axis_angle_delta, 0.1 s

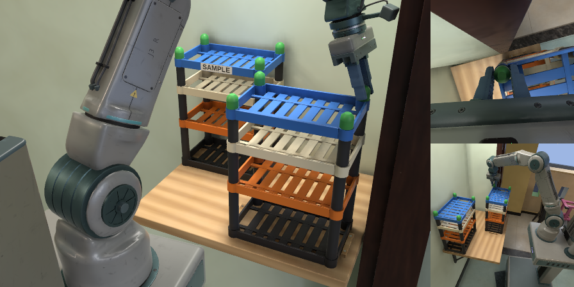R 492 -345 1108, -10 -33 -94, -96 27 0, 24. Base. Camera -438 -397 1473, 81 33 -47, 37 -93 -3

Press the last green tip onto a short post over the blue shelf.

position: 0.0 0.0 0.0; rotation: 0.66 0.75 0.06 0.3; gripper: 0.0
base: 0.0 0.0 0.0
